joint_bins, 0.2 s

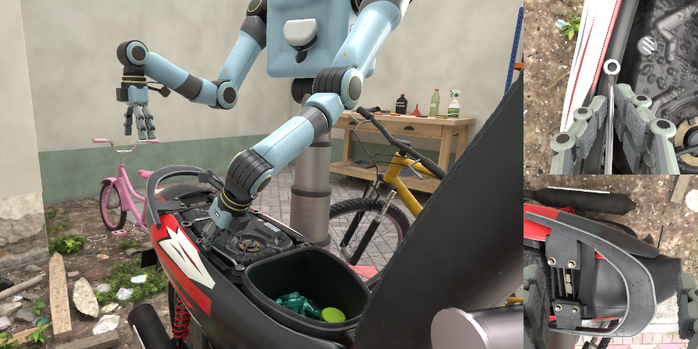R joints 29 0 86 0 -114 0, 514 -242 927, 0 0 -100, 0 -100 0, 104. L joints 36 1 30 37 -69 79, 519 126 722, 1 -55 -83, -100 -7 4, 6. Torso joints 536. Camera 946 731 1057, -68 -70 -22, -72 69 3

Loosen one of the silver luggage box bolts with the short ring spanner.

128 128 128 128 128 128 255 125 125 137 114 128 139 0 128
